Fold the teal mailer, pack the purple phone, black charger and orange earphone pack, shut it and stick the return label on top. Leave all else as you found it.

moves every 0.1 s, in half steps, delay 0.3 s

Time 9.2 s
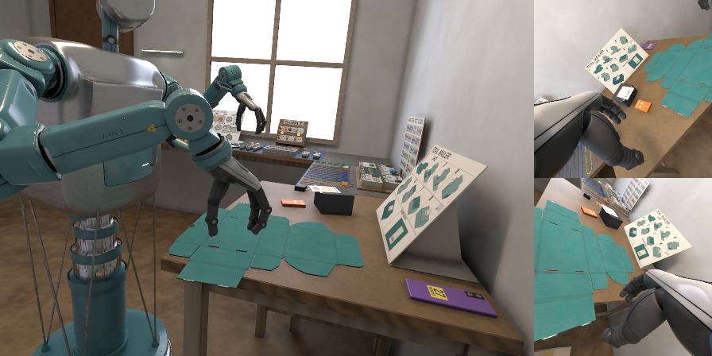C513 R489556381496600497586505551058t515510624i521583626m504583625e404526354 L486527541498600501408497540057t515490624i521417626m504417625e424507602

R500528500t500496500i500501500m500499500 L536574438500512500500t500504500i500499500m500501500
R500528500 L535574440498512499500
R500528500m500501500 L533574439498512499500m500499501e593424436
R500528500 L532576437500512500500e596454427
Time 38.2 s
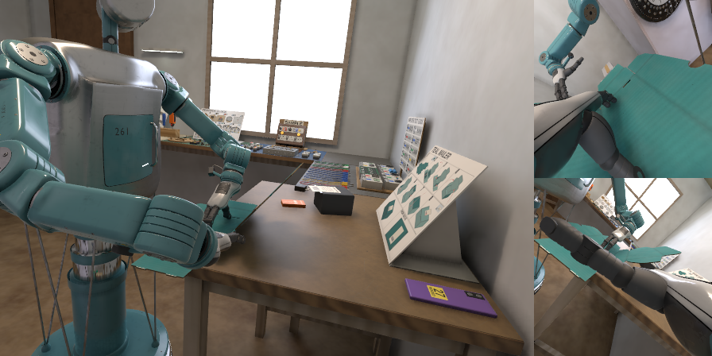C513 R481579371509597523532475592096t622501532i527644597m505653602e408533361 L472587449504600498526501596096t516537606i524372609m503369607e463541542

Li499503502
Lm502502502
R475502505500502500500e464508483 Lt502497502i498502502
R431504514501504498500 Lt502498502m503503502
R398506519502506499500 Li498502501
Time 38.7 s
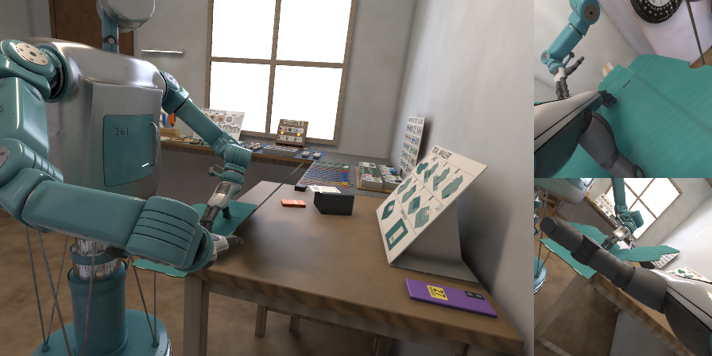C513 R481579371508597523532476592096t622501532i527644597m505653602e408533361 L472587449504600498526501597096t516536606i523373608m503369607e463541542

R391504521502508499500 Li498502501
R392506523502508499500 Lt501498501i498501500
R392506523504506499500 Lm502504502
R392506523504506499500 Lt501498501i498500500
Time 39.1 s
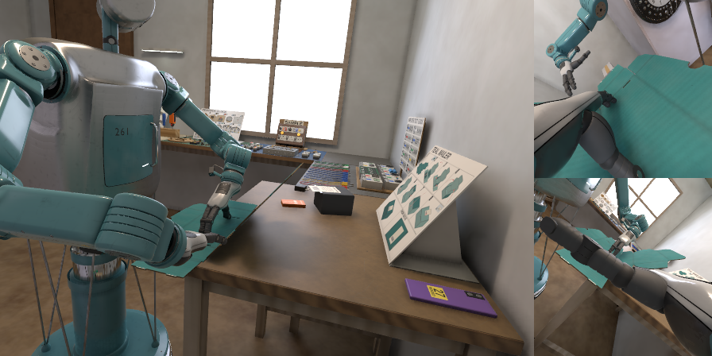C513 R466579374509597523535475590096t622501532i527644597m505653602e384537354 L472587449504600497526501596096t515536606i522372608m504368607e463541542

R395506528504508499500e385452486
R401510537504510499500 Lt502499501i498500500m503504503
R406516547507512498500e397476521 Li499500500m503505503
R410522556509514497500e395506549 Li499499500
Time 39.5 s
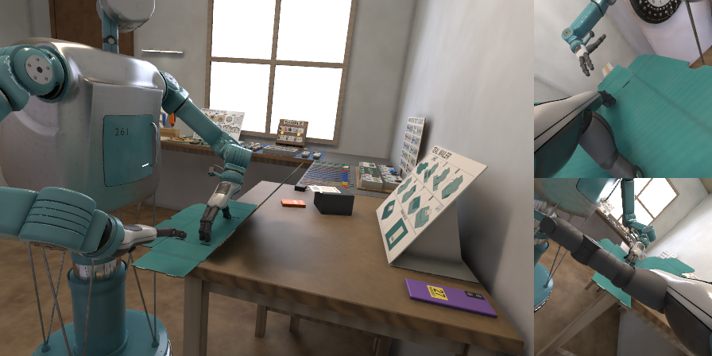C513 R443580379512596524540473588096t622501532i527644597m505653602e358531351 L472587449504600497526501596096t515536605i521372608m504368607e463541542

R410526560509516497500e394514566 Lt501499501
R412526563509518497500e397506575 Lm502505504
R414526563507518496500 Lt501499501m502506504
R417528565507518496500 Li501500500
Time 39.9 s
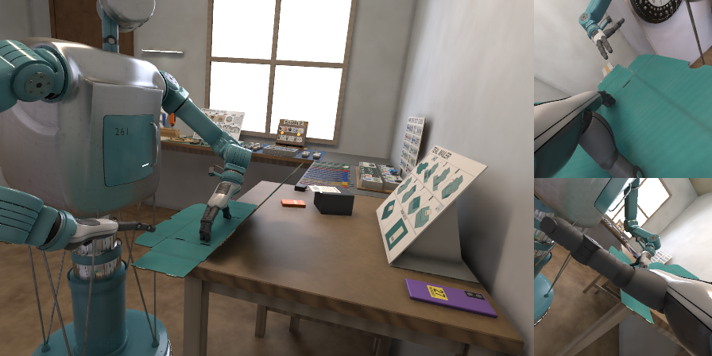C513 R424584390517595527548468582096t622501532i527644597m505653602e336529359 L472587449504600497526502597096t515537605i520371607m504369607e463542542

R425530567510518495500
R446538567511518491500
R476546566512516489500 Lt501499501
R498552562514516490500 Lm502506504
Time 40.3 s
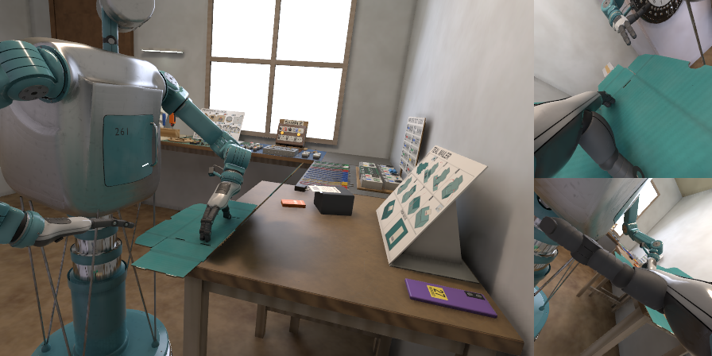C513 R405590405526592530558460571096t622501532i527644597m505653602e316528379 L472587449504600497526502597096t515537605i520370607m504369608e463541542

R507554561514516488500
R507556561512516487500 Li501500500
R506554562512516487500 Lm501507504
R515546561511514491500
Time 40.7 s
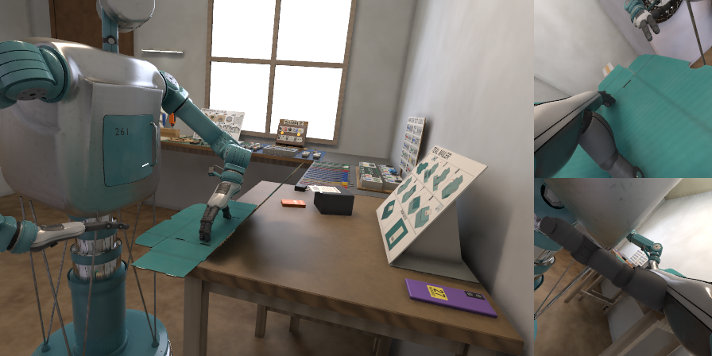C513 R402599417536587534562450561096t622501532i527644597m505653602e312535398 L472587449504600497526502597096t515537605i521370607m504369608e463541542

R527532556508512494500e521530546
R539518550504508495500e520524523
R547508546501506498500e521524513 Lt501499501
R550500542e523524507
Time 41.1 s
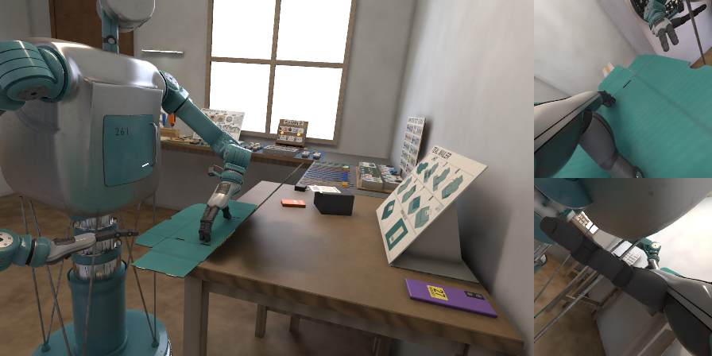C513 R405609431548580536563440549096t622501532i527644597m505653602e316543413 L472587449504600497526502597096t515537605i521370607m504369608e463541542

R551494539e521522492
R539480522496496505500 Lt501499501
R517458499493486510500
R506444481490478514500 Lm502507504
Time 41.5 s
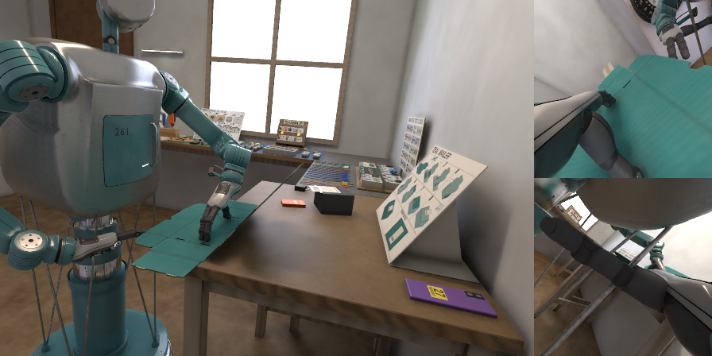C513 R415610440550579535564439546096t622501532i527644597m505653602e320548414 L472587449504600497526502597096t515537605i521370607m504369608e463542542

R510440474487474515500m499501500
R521440473485472516500m499501500e537502415
R530444471485472516500m497503497
R535448469485474516500m495505494
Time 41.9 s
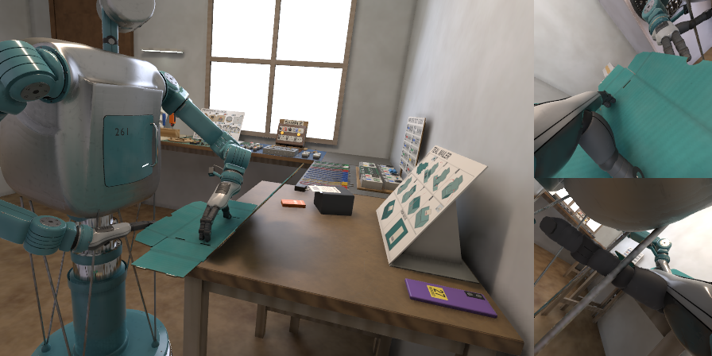C513 R419602440540585535563447557096t622501532i527644597m505651604e323546395 L472587449504600497526502597096t515537605i521370607m504369608e463541542

R539452468485478516500m493504494 Lm502507504
R545456468483482516500m491504494 Li499500500
R551460472483488514500m491504494
R556468475483496514500m491503494 Lm502508504
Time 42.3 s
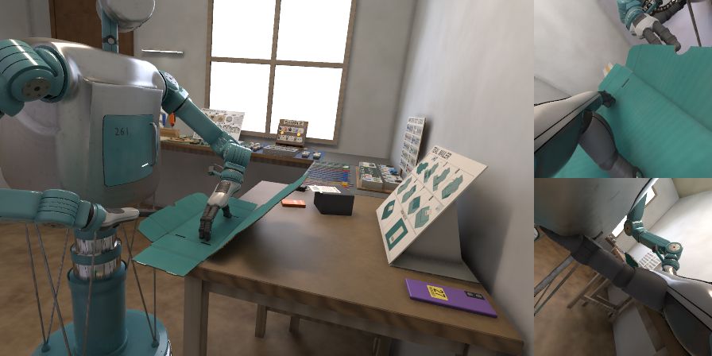C513 R424590433521593529553464577096t622501532i527644597m506654602e335550381 L472586449504600497526502597096t515537605i521370607m504369608e463541542

R561476477483500514500m491503494e593528489 Lt502499501
R563486480481502515500m491502495e597526498 Li500501500
R560498481476504518500m492501498
R545504484479504514500m494497504 Li501500500
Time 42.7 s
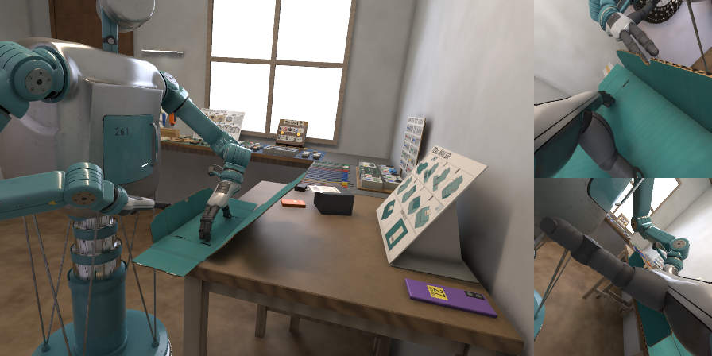C513 R434583427511598516550481585096t622501532i527644597m504655600e354555375 L472587449504600497526502597096t515537605i521370607m504369608e463541542

R524504491m497496506
Rm496496506 Lm502507504
Rm494495506
Rm492494508
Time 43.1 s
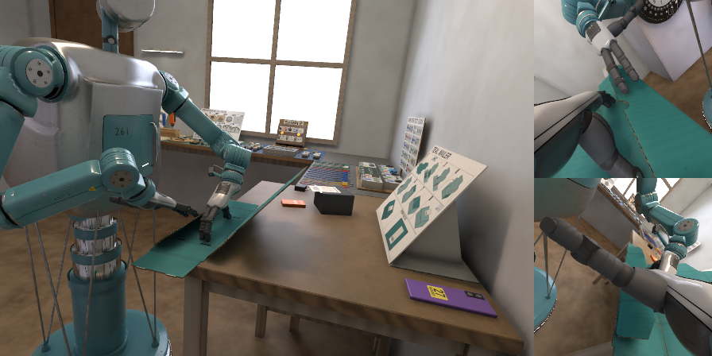C513 R442583424503600503550496586096t622501532i527644597m505657597e369557374 L472587449504600497526502597096t515537605i521370607m504370608e463541542

Rm489492509
Rm488490510
Rm488491509
Rm488492507
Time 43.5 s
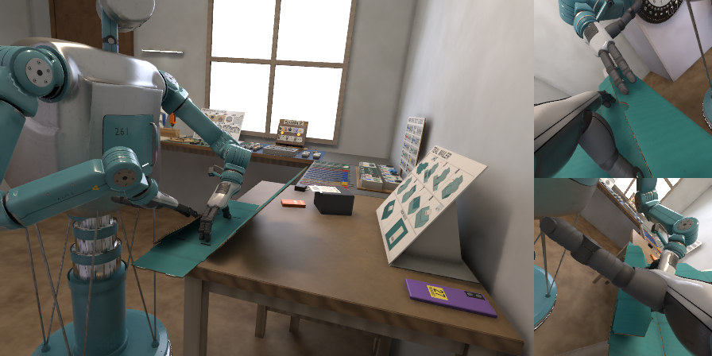C513 R442582424504600504550495586096t622501532i527644597m507656599e369557374 L472587449504600497526502597096t515537605i521370607m504370608e463541542

Lm502506505
Rm488493506
Rm489492507
Rm489491508
Rm489491509 Lm503506503
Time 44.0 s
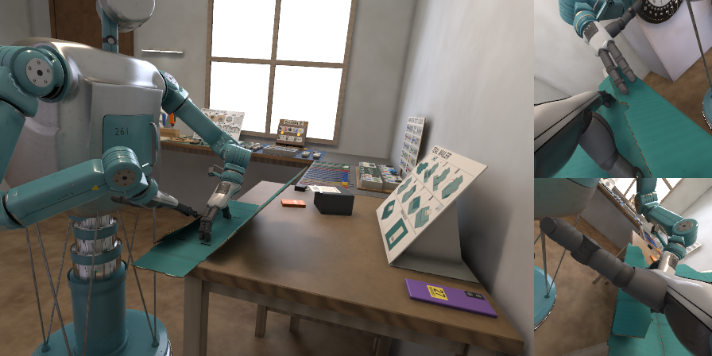C513 R442582424504600504550494587096t622501532i527644597m504654601e369557374 L472587449504600497526502597096t515537605i521370607m504370609e463541542

Rm489490510
hold
Rm490489510
Rm490490509
Rm490492508
Rm490492507 Lm503506503
Rm490493506
Rm490495504
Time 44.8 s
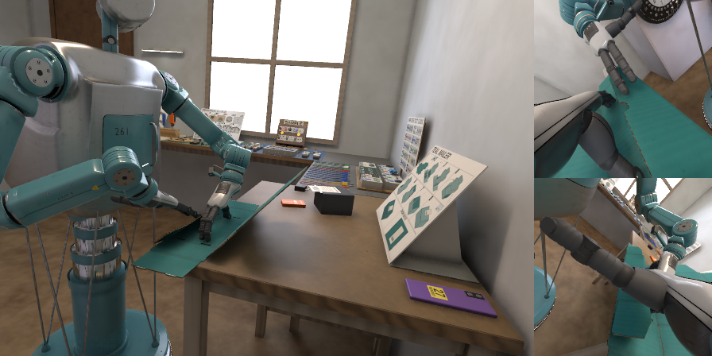C513 R442582424504600504550494587096t622501532i527644597m504654601e369557374 L472587449504600497526502597096t515537605i521370607m504370608e463541542

Rm490494505
hold
Rm491492508 Lt502499500
Rm491491509 Lm503506503
Rm491492509
hold
Rm491491509
hold
Rm490494506
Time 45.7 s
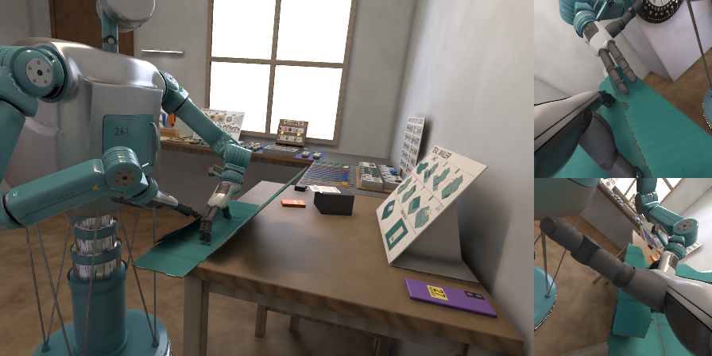C513 R442582424504600504550494587096t622501532i527644597m504654602e369557374 L472587449504600497526502597096t515537605i521370607m504370608e463541542

Rm490495504
Rm490497502 Lt502500500
Rm490498501
Rm491496503
Rm491494506
Rm491492508
Rm491490510
hold
Rm491491509
Rm491492508
Rm491493507
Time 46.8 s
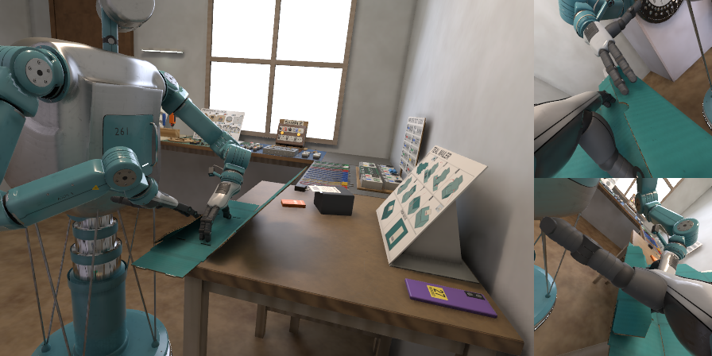C513 R442582424504600504550494587096t622501532i527644597m504654601e369557374 L472587449504600497526502597096t515537605i521370607m504370608e463541542

Rm491494507
Rm491495506
Rm491493507
Rm491493507
Rm490497502
hold
Rm490498501
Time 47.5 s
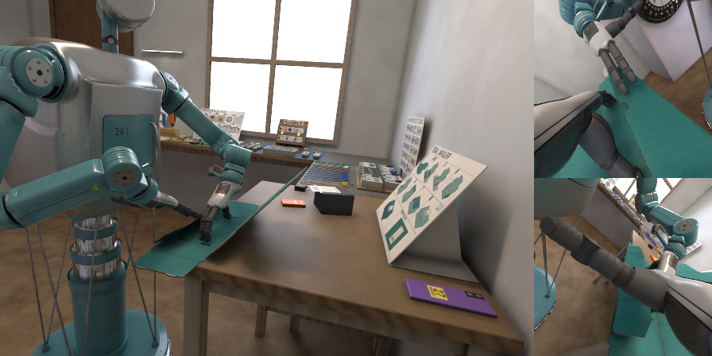C513 R442582424504600504550494587096t622501532i527644597m504655601e369557374 L472587449504600497526502597096t515537605i521370607m504370608e463541542

Rm491496504
Rm491494506
Rm491491508
Rm491490510 Lm503505504
Rm491489511 Lt501499500
Rm491492509
Lt501500500
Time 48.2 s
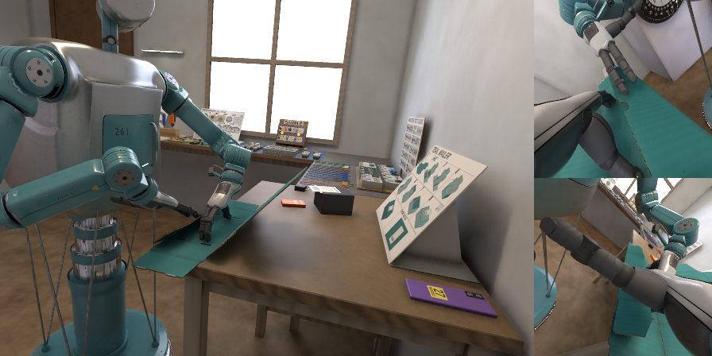C513 R442582424504600504550495587096t622501532i527644597m504655600e369557374 L472587449504600497526502597096t515537605i521370607m504370608e463541542

Rm491491509
hold
Rm491491508
Rm491493507 Lt502500500m502506503
Rm491493506
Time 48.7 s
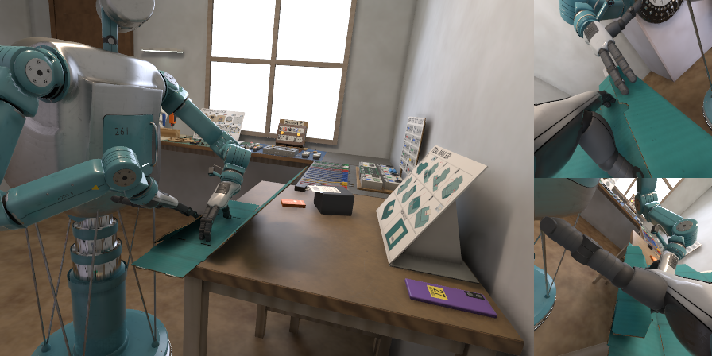C513 R442582424504600504550494587096t622501532i527644597m504654601e369557374 L472587449504600497526502597096t515537605i521370607m504370608e463542542

hold
Rm491494506
Rm491493507
Rm491492508
Rm491491509
Rm491490510 Lm503505503
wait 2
Rm491492508
Rm491493507
Rm491494505
Rm491496503
hold
Rm491495505
Rm491493507
Rm491491509
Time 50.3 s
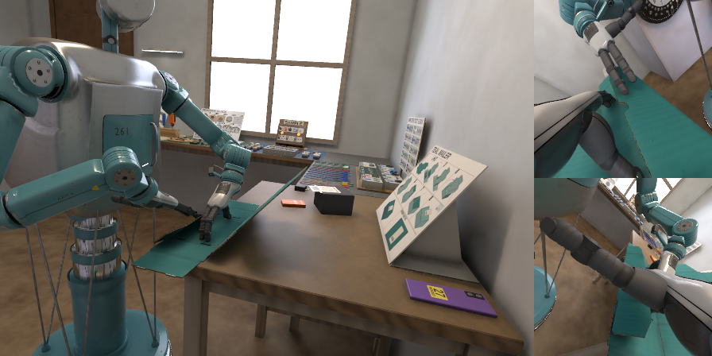C513 R442582424504600504550495587096t622501532i527644597m504655600e369557374 L472587449504600497526502597096t515537605i521370607m504370608e463541542

Rm491490510
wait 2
R475508505511506497500
R450508514524506489500m492491509
R435512520527504487500m496494507
R439520515522502490500m504501500e402476514 L496512505
R448522486512496495500m511507493e428468495 L494504506
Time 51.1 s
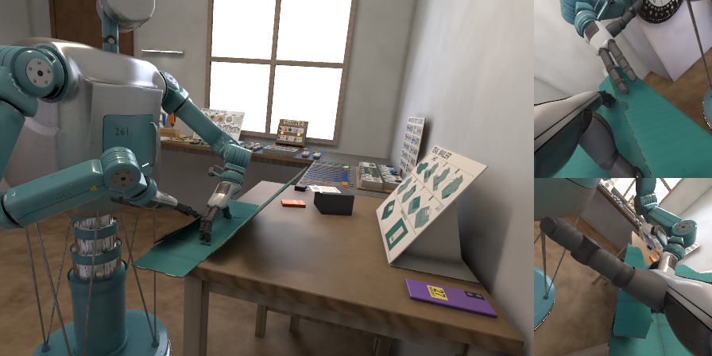C513 R439582425507599510550487585096t622501532i527644597m499650605e359555374 L472587449504600497526502597096t515537605i521370607m505370608e463541542

R458516452502490499500m510505494e457458468 L491492510
R467508423495484503500m503505494e482450449 L490482512
R476504409489482507500m498505494e498448445 L493474515t499500501m500503502
R482502409491484508500e504454453 L502476540t499499501m498497498
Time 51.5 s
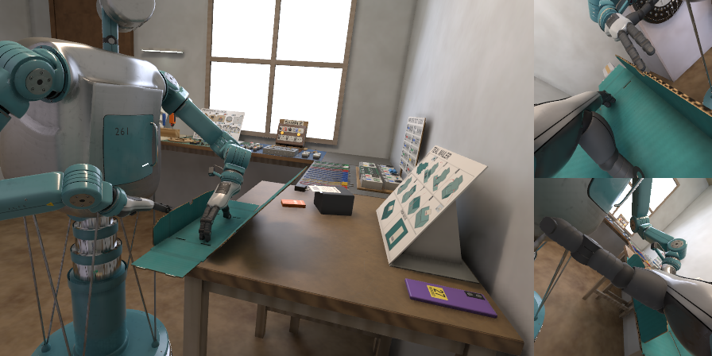C513 R428586425514596523548473584096t622501532i527644597m505651606e343548372 L472587449503600497526502597096t516537605i521370607m505371609e463541543

R487502419494486505500 L513488567m498495497
R490502432495488503500m500501499 L520502579
R494502446496490501500 L519512573m499498499
R497502468498494501500 L511528545
